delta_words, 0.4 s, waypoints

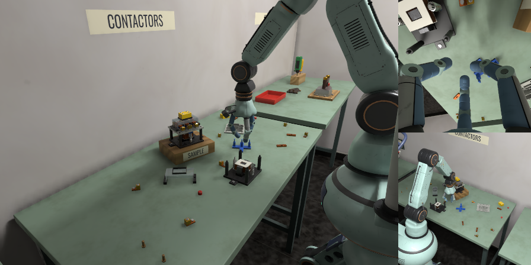R 160 410 885, 3 100 2, -10 -2 100, 29, tips 0 -32 146, 16 9 145, -15 9 145. Base. Camera 512, -1 41 91, 100 3 0

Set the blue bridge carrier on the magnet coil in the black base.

R right 12 down 13 away 82 tipnear 1 cw 14 tipleft 2 close 11t500510499i494497498m505497498 B500500500
